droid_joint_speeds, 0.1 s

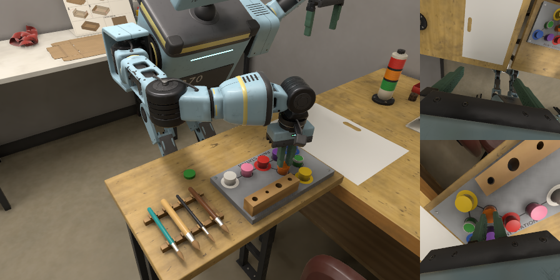R joints 121 11 -88 75 -90 93 -96, 567 -28 54, 1 -1 -100, -34 -94 1, 15. L joints 8 126 60 112 134 -103 52, 364 285 316, 0 0 -100, 0 -100 0, 110. Torso joints 360. Base. Camera 990 -563 610, -67 45 -59, 56 83 0

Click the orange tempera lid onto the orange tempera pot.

[0.20, 0.44, 0.16, 0.67, 0.18, 0.20, 0.24, 0.56, 0.06, -0.03, 0.02, 0.06, 0.03, -0.01, 0.05, 0.00, 0.001, 0.000, 0.000, 0.00]
